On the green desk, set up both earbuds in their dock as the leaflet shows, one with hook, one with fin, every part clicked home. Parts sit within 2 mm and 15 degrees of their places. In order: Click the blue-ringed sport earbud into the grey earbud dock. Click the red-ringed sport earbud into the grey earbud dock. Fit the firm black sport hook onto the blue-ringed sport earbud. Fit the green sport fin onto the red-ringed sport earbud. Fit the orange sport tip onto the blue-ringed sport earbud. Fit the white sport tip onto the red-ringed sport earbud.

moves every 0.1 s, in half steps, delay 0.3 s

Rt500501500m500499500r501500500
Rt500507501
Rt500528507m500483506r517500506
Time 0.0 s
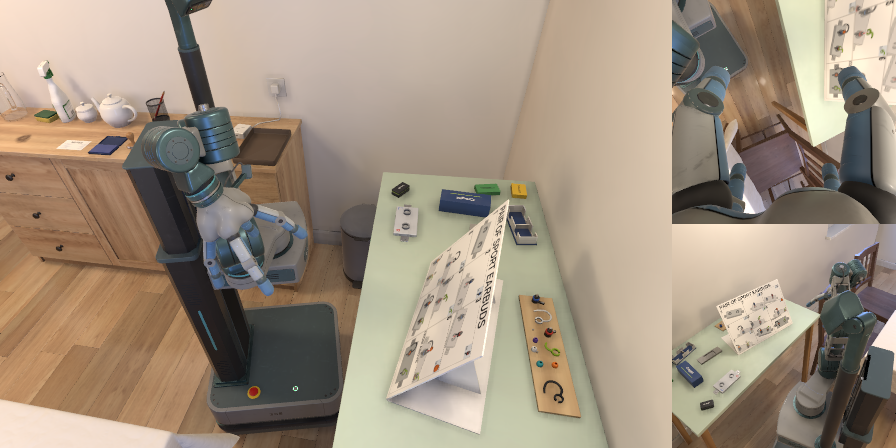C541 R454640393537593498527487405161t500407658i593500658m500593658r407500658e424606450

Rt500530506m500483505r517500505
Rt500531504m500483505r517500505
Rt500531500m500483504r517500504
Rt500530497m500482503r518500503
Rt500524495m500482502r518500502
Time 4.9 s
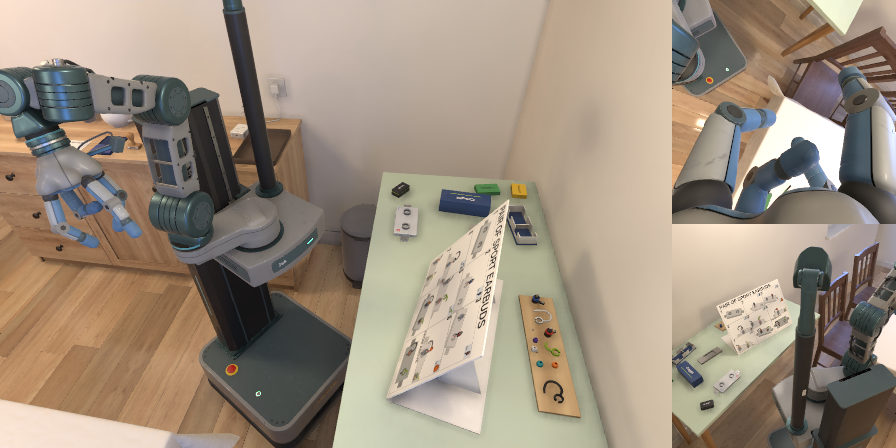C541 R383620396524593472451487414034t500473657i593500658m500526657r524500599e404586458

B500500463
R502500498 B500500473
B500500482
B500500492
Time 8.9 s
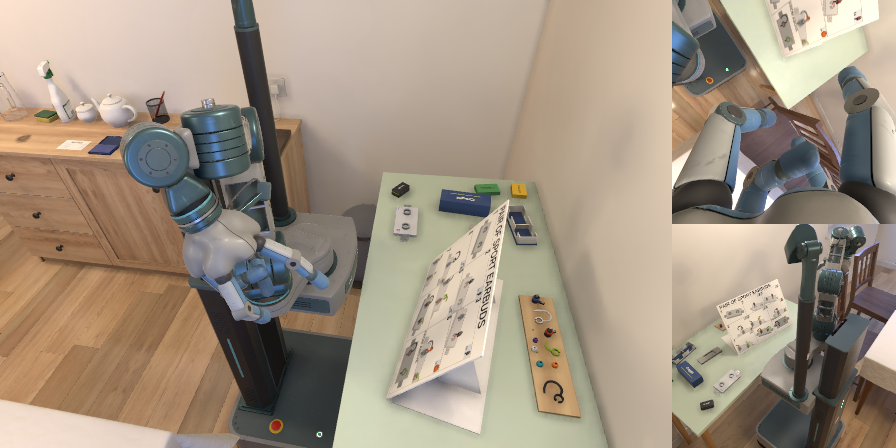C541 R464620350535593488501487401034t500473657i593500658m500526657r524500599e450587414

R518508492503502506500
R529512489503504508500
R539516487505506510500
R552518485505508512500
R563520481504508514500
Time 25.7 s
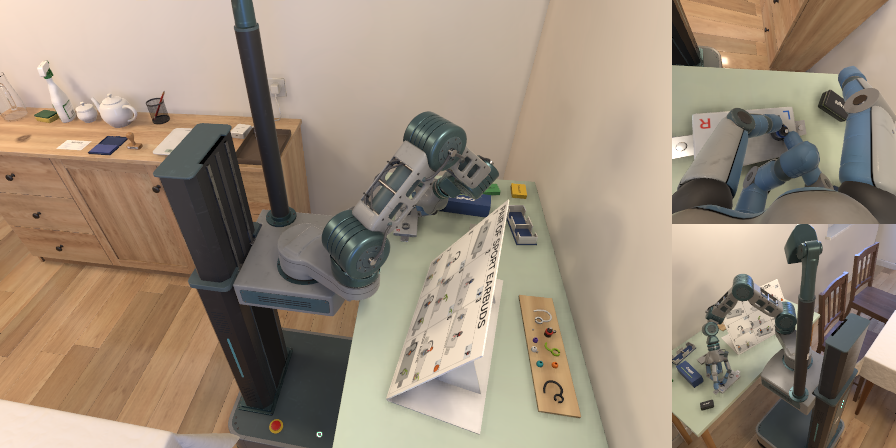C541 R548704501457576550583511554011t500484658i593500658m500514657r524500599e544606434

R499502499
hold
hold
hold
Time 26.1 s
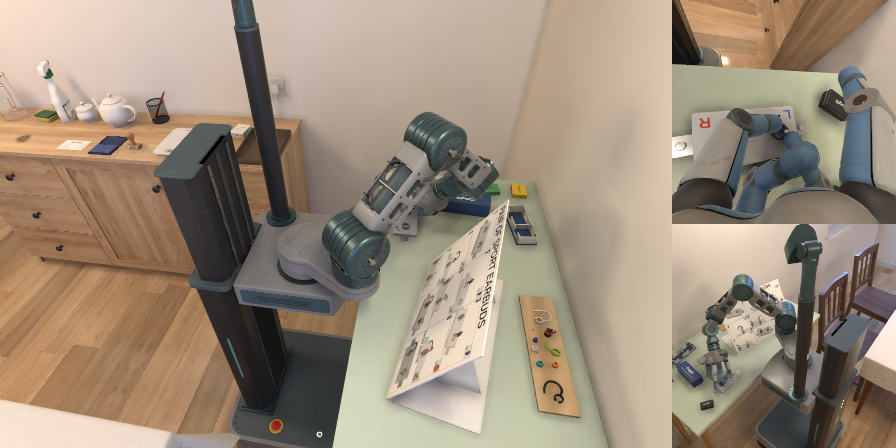C541 R548704501457576550583511554011t500484658i593500658m500514657r524500599e544607434

Rt500490498m500507500
Rt500491498
Rt500491498
Rt500493501m500507500
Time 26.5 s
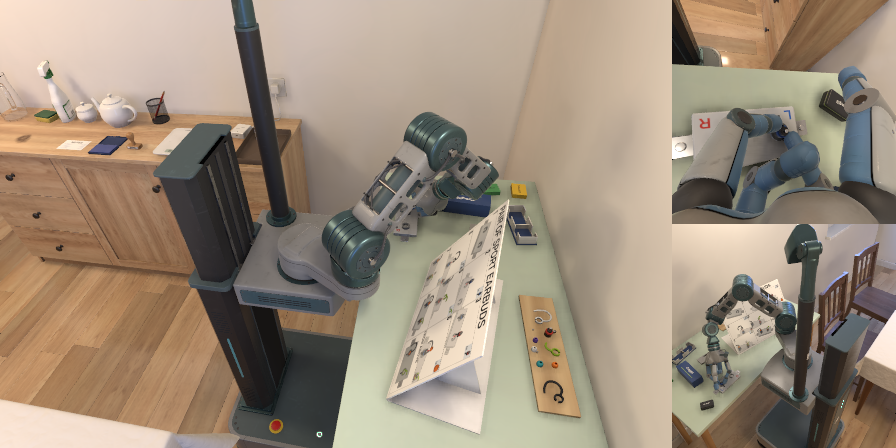C541 R548704501457576550583511554011t500484658i593500658m500514657r524500599e544607434

Rt500497502m500508501
Rt500500502m500506501
hold
Rm500501500
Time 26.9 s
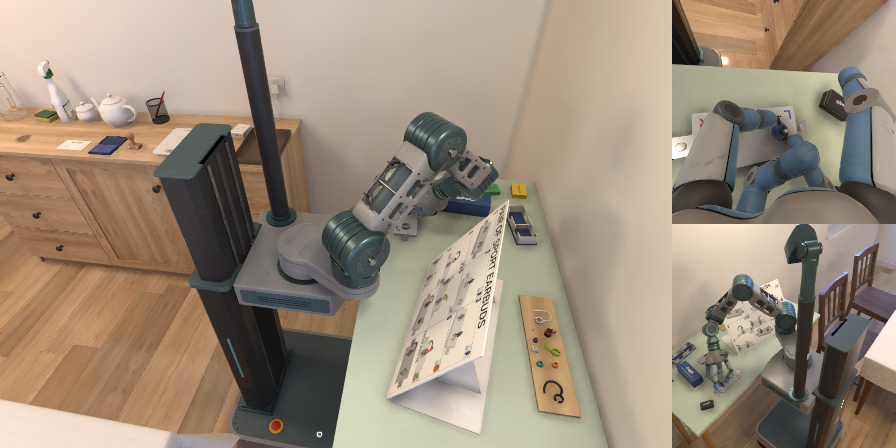C541 R548704501457576550583511554029t500473656i593500658m500521657r524500599e544607434

Rt500501500
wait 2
R499496499504500496500
R497492497508500488500
hold
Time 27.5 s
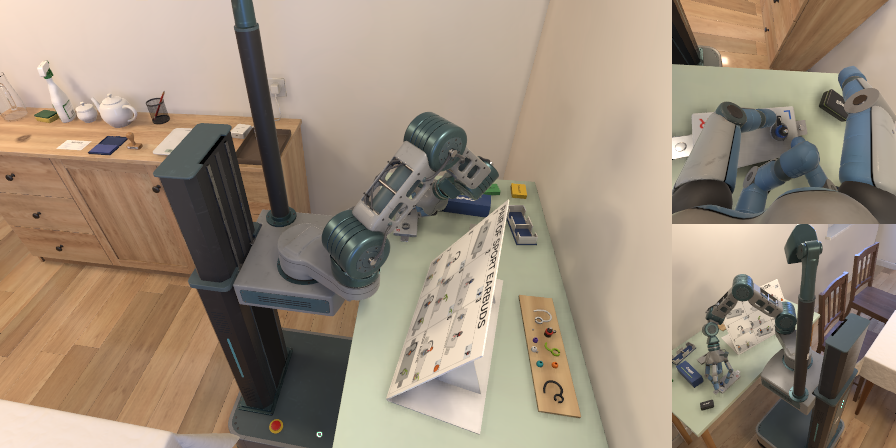C541 R548704501457576550583511554034t500474658i593500658m500526658r524500599e544607434

hold
hold
hold
R499498499
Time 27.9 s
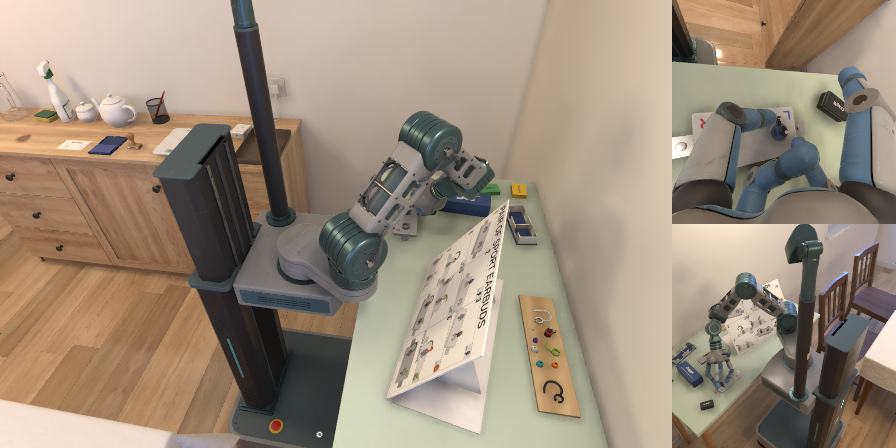C541 R547703501461576552584505555034t500474658i593500658m500526658r524500599e541605432

Rt500510502m500493501
hold
Rt500512500m500493501
Rt500508498m500493500
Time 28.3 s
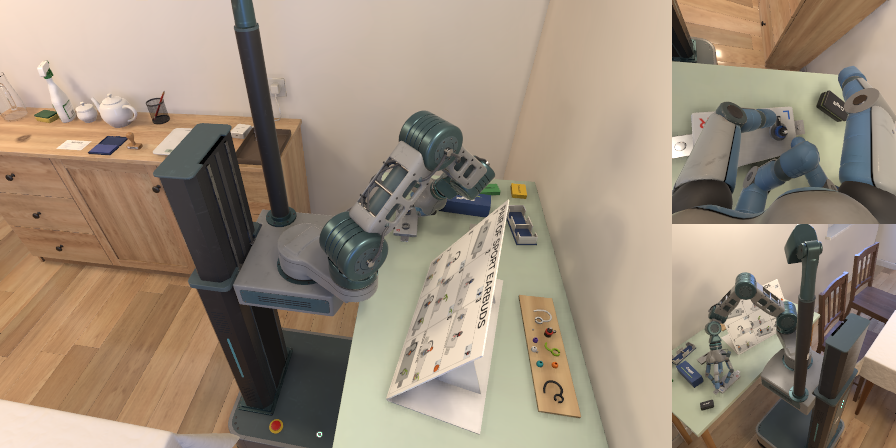C541 R547703501461576552584505555034t500474658i593500658m500526658r524500599e541605432

Rm500493500
Rm500493500
Rt500502499m500492499
Rt500503499m500491499
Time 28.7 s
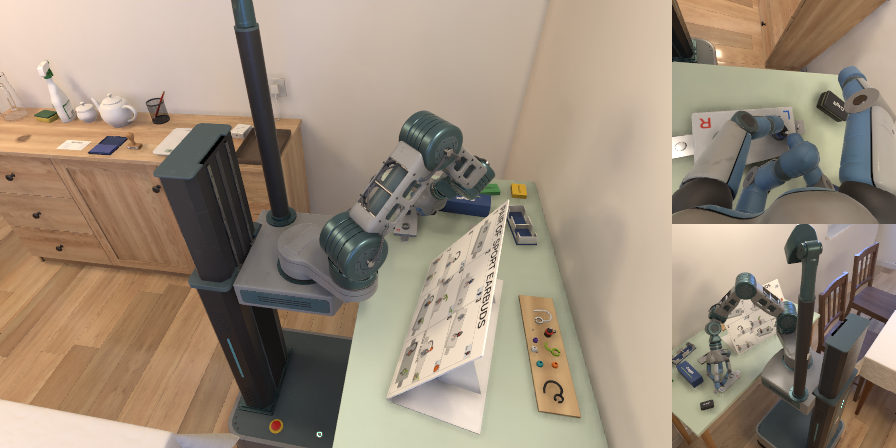C541 R547703501461576552584505555012t500487658i593500658m500518659r524500599e541605432

Rt500504498m500490497
Rt500506498m500487495
Rt500507497m500486493
Rt500508496
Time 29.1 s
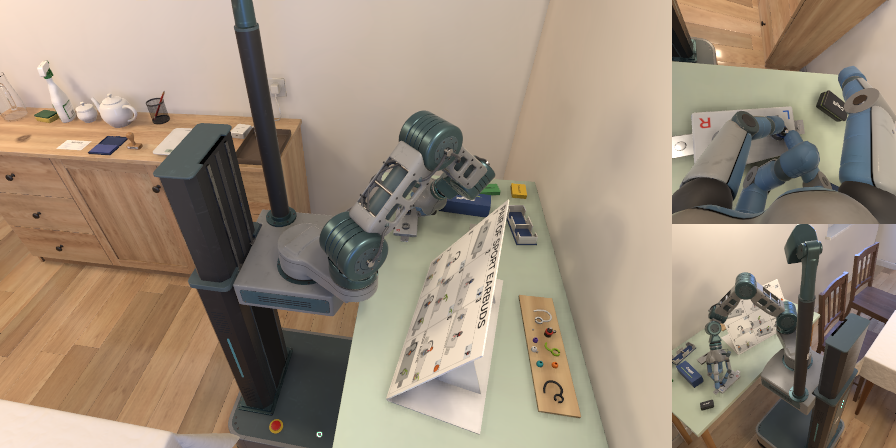C541 R547703501461576552584505555008t500487658i593500658m500514660r524500599e541605432

Rt500509495
hold
R500506500
R500510500
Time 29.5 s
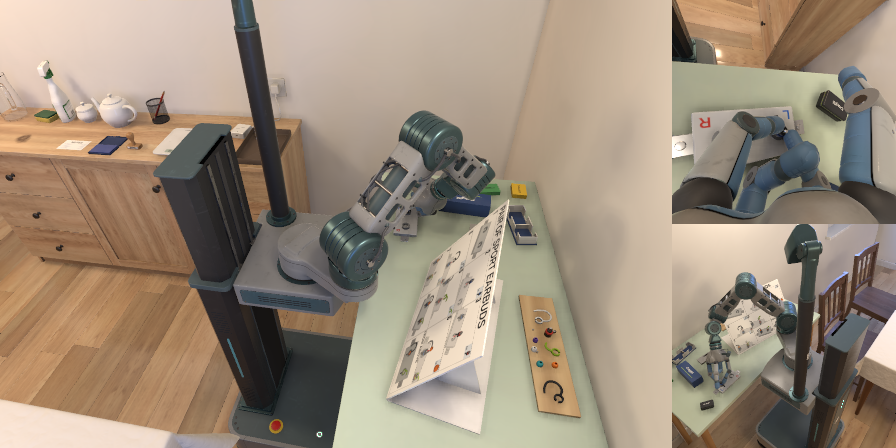C541 R547703501461576552584505555007t500488658i593500658m500513660r524500599e541605432

R500516500500500500500
R499520499t500501500m500495497
R499520499
Rt500501500m500494496
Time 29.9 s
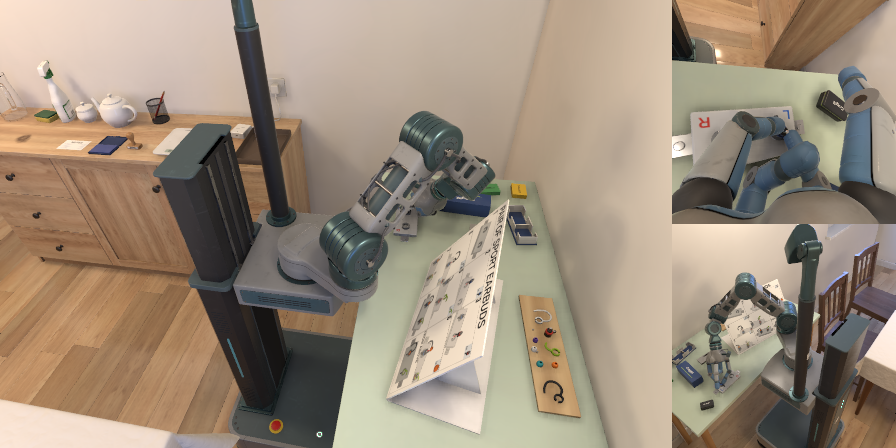C541 R547704501461576553584504555006t500488657i593500658m500513660r524500599e541605432

Rm500490495
Rm500487493
Rt500502500m500485492
Rt500494500m500493496
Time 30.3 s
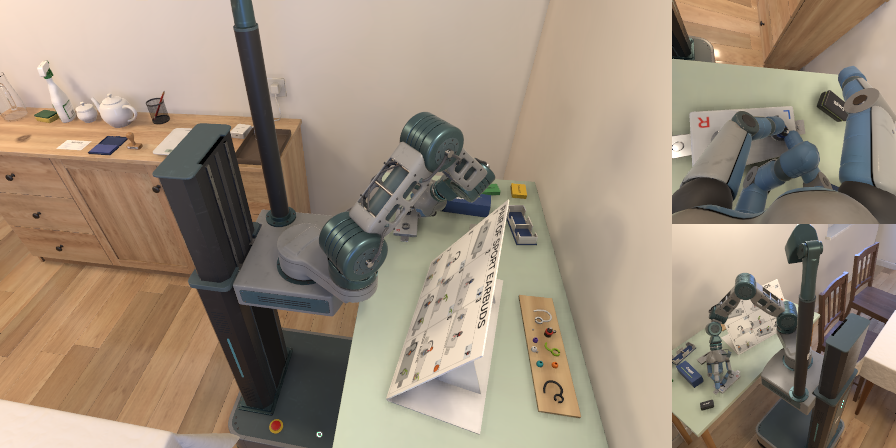C541 R547704501461575553583504555008t500488658i593500658m500514659r524500599e542606432

Rt500491499m500496497
Rt500491498m500498497
Rt500493498m500499498
Rt500501500
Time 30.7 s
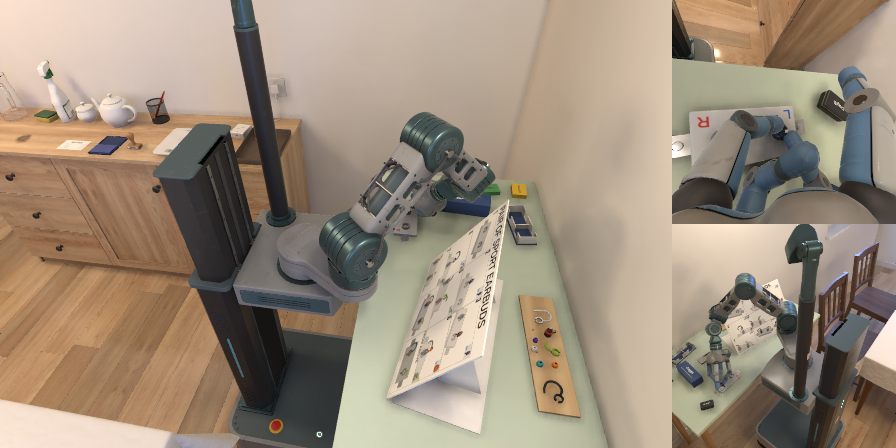C541 R548705501462575553584504555011t500484658i593500658m500513658r524500599e542606432

Rt500505501m500500499
Rt500506501m500499500
Rt500504501m500498501
Rm500496501
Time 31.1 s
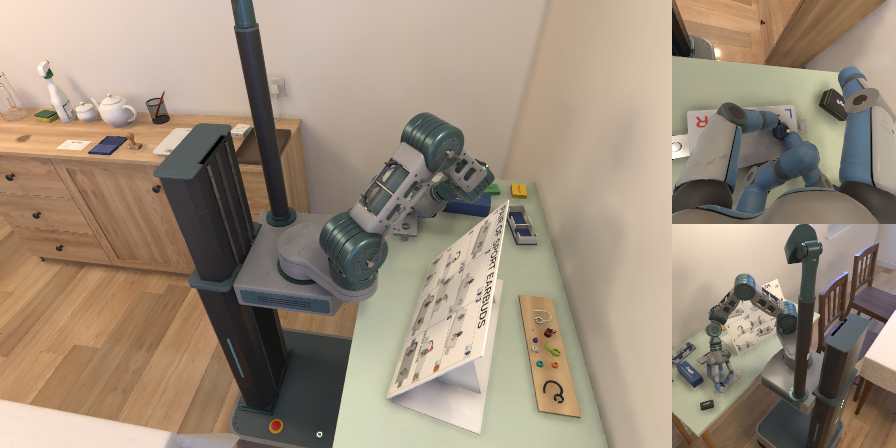C541 R548706501462576553584504555017t500478657i593500658m500514657r524500599e542606433

Rt500502500m500494500
Rt500503500m500494500
Rt500505499
Rt500506498m500495498
Rt500506497m500496497
R497504500t500506496m500501499
R497500500t500506495m500502499
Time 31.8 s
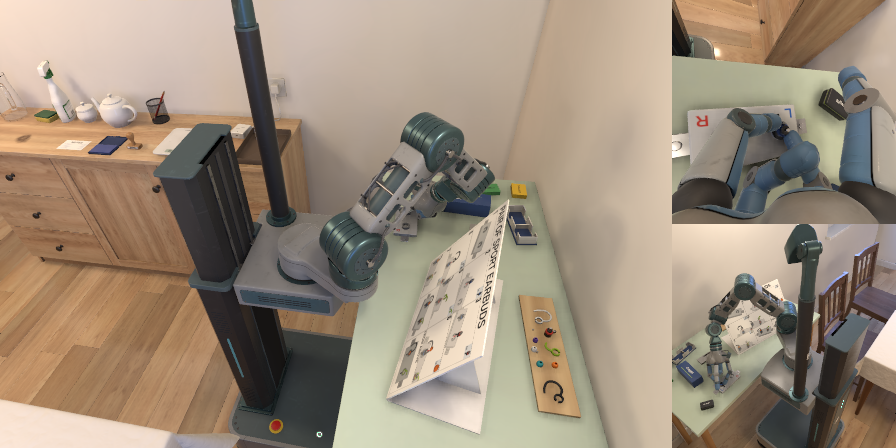C541 R548705501462576553584504555012t500483659i593500658m500513659r524500599e542606433

R497494500t500505495m500502499
R500490500t500504496m500500498
Rt500497503m500496499
Rt500493506m500492498
Rt500494506m500493499
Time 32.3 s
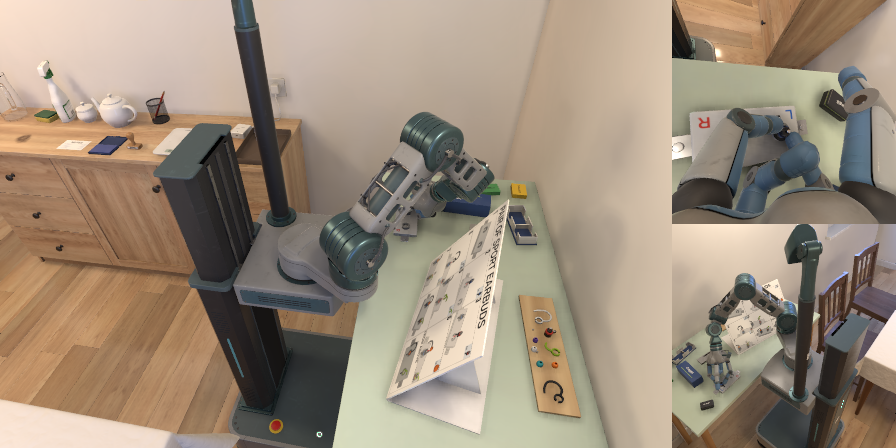C541 R547705501462576553584504555012t500486656i593500658m500517658r524500599e542606433

Rt500497502m500493499
Rt500502499
Rt500493498m500507500
Rt500493498m500507500
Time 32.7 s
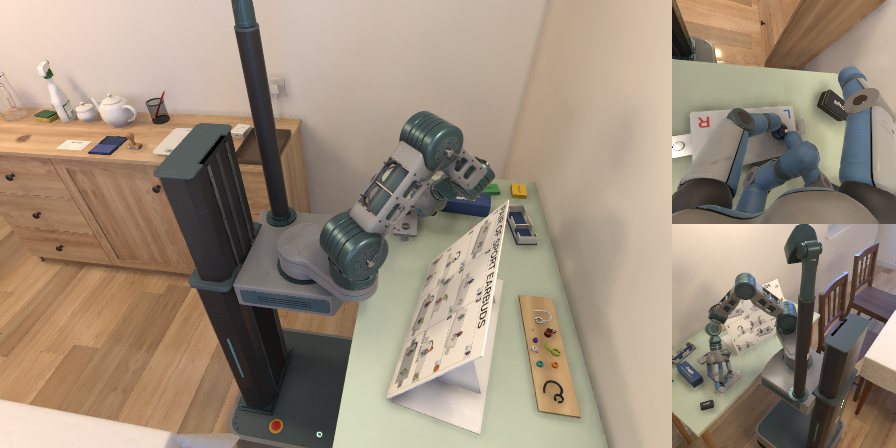C541 R548704501462576553584504555014t500481660i593500658m500513658r524500599e541605432

hold
Rm500507500
R500500500m500507500
Rm500506499
hold
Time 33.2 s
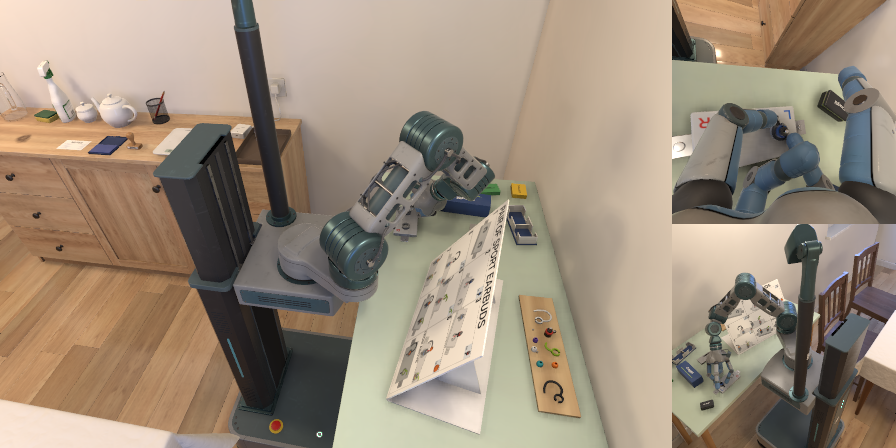C541 R547704501461576553584505555025t500475658i593500658m500519658r524500599e541605432

hold
hold
hold
R500480500
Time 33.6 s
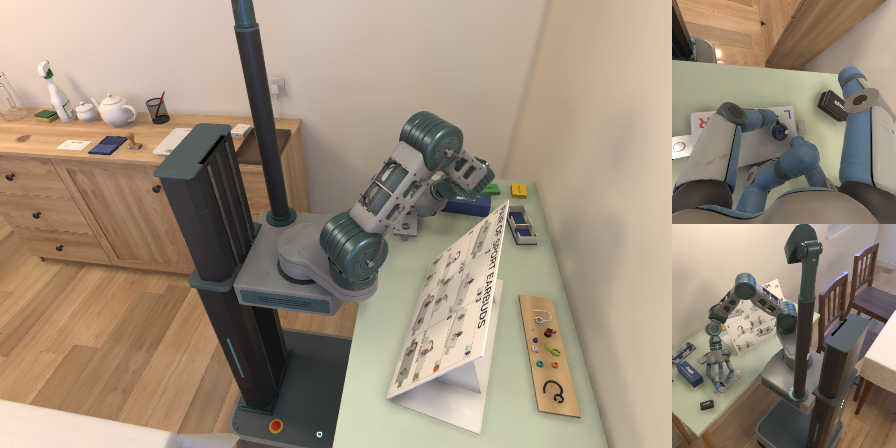C541 R547704501461576553584505555033t500474658i593500658m500526658r524500599e541605432

R503462497
R519454488497506497500
R541460475494510495500
R565468461488516492500
R581476452484520491500
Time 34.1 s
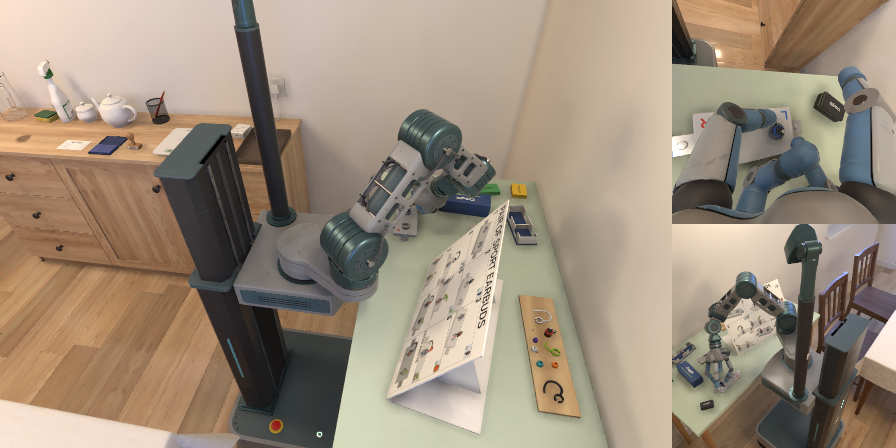C541 R547700501461576553584504555033t500474658i593500658m500526657r524500599e540603431

R589482446482522490500
R593488444481522491500
R592492443483524492500
R591496442481524494500e512508484
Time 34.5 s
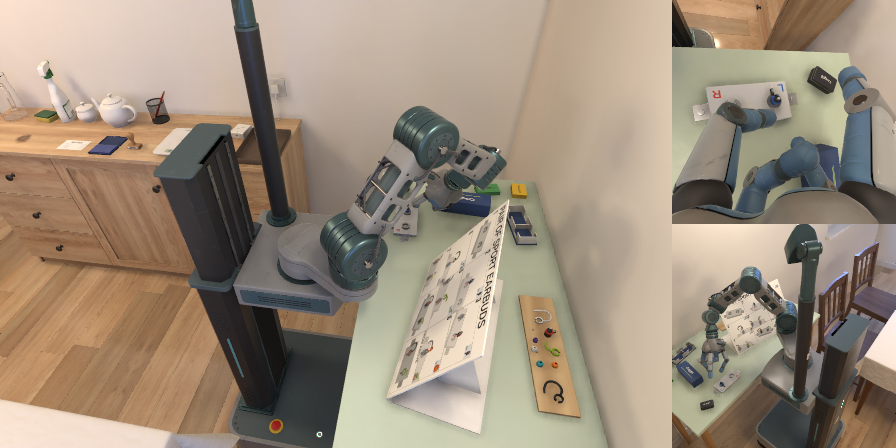C541 R560693493471581550589504545033t500474658i593500658m500526657r524500599e537599426

R589496437480524493500
R587498433480526493500
R581500431481526494500
R577500427481528497500
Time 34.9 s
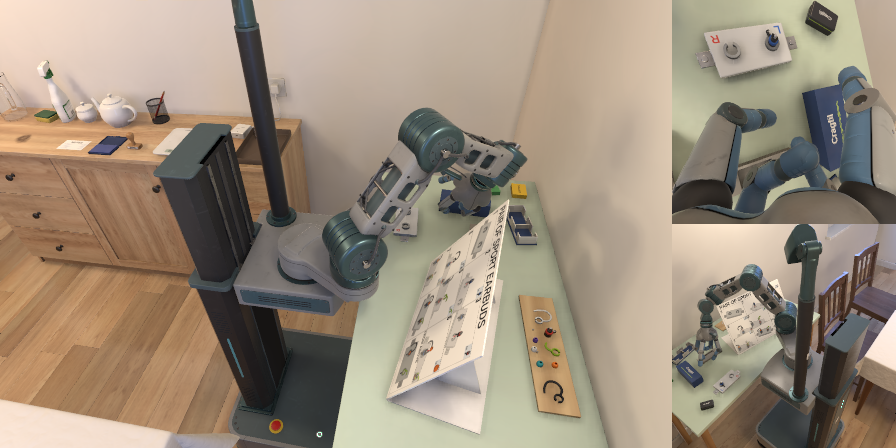C541 R580691481484589543596503529033t500474658i593500658m500526657r524500599e539599422

R572498420483530498500
R566500415486532498500
R556500408486534498500
R545500400487536499500
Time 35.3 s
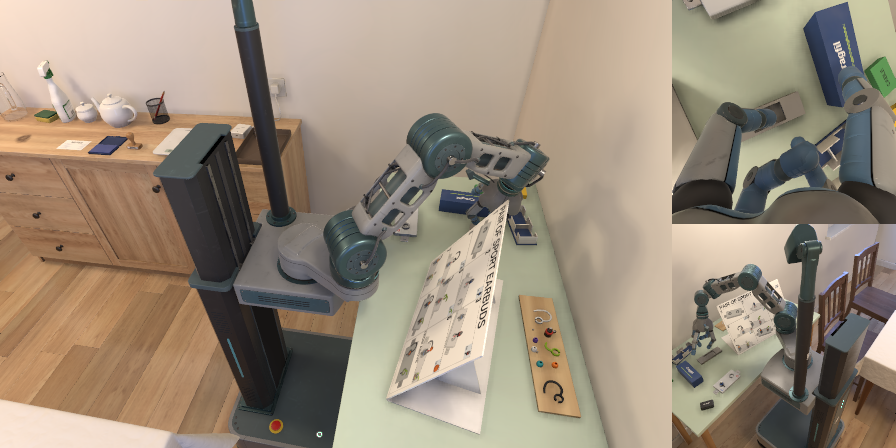C541 R597691466494594533599503510033t500474658i593500658m500526657r524500599e543601420

R533500395490536499500
R520500391494538500500
R509500389497538497500e478500450
R500500390499538499500
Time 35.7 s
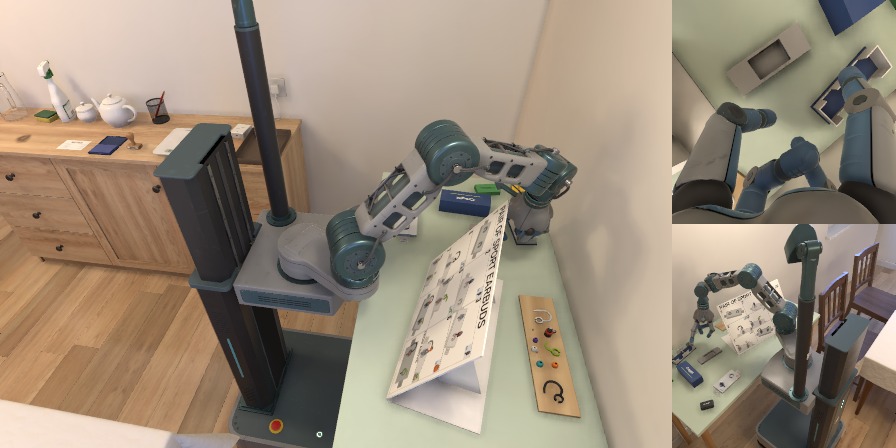C541 R610691447501597524599502485033t500474658i593500658m500526657r524500599e545602415

R493502388499538499500
R489502390501538499500
R486506393503536497500
R485508392501536499500
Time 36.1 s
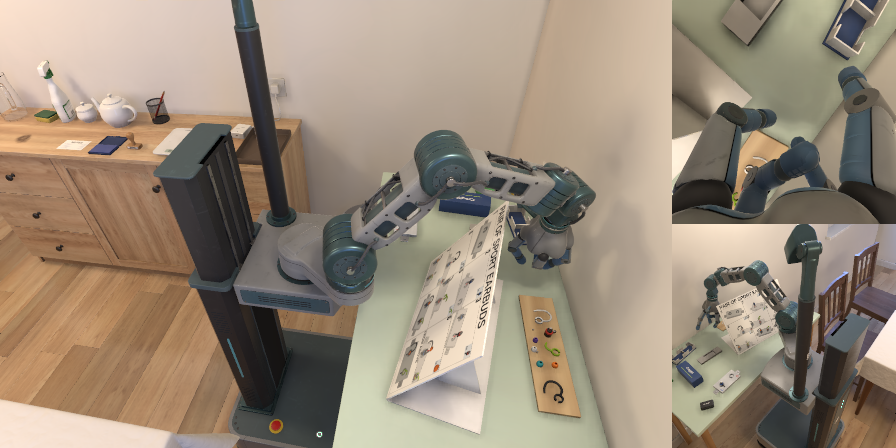C541 R613691423508598520591501459033t500474658i593500658m500526657r524500599e541602405

R488512406500532497500
R490516424500526497500
R495520449500516497500
R499522472500510500500
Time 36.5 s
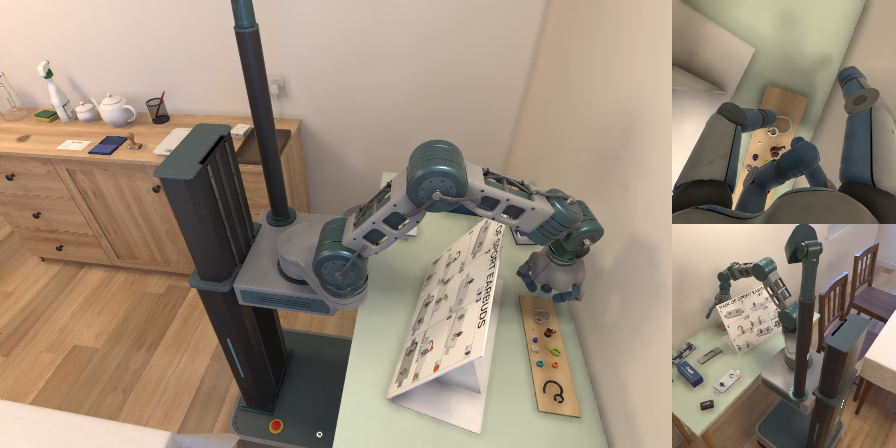C541 R610692400514597519577501436033t500474658i593500658m500526657r524500599e536601395

R499516489
R501506496
hold
hold
